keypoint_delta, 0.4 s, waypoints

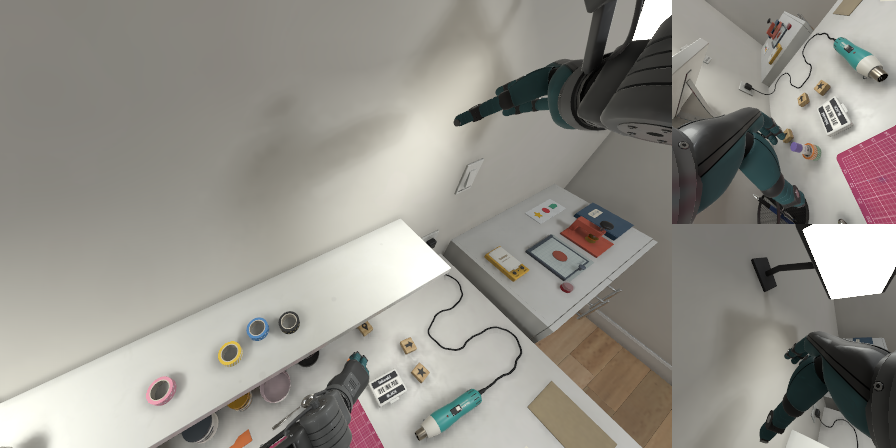R 219 168 388, -51 60 62, 76 -3 65, 96, tips 15 -12 123, 21 106 124, 4 106 125, -13 107 122. L 24 764 157, -23 94 26, -74 0 -67, 82, tips 14 2 124, 21 -95 125, 4 -95 125, -13 -95 122. Base. Camera 929, 0 74 67, 100 0 0

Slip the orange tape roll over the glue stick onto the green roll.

R500500500 L498497496497500497503500503t500500500i500500500m500500500r500500500 B500500500
